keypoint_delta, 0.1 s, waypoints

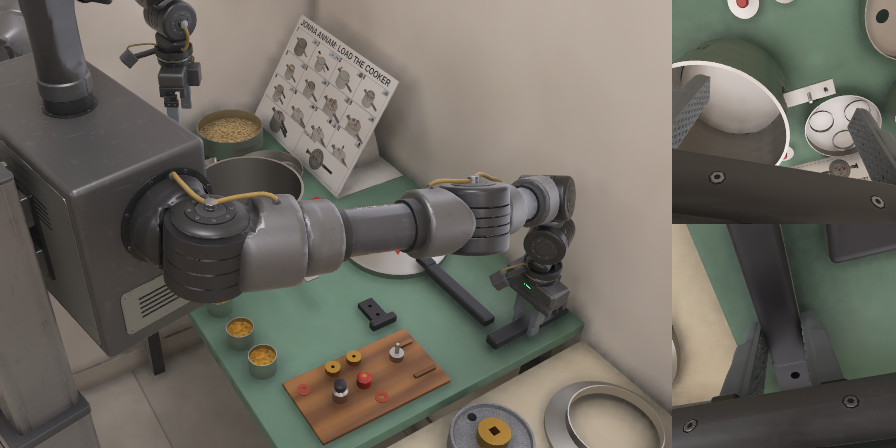R 389 966 934, 1 100 0, -55 1 84, 27. L -281 727 1241, 0 100 0, -1 0 100, 110. Base. Camera 988, 2 62 78, 100 -3 0

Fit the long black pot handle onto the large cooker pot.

R485461502488501525513500477 L499500501500500497499498497 B501500500
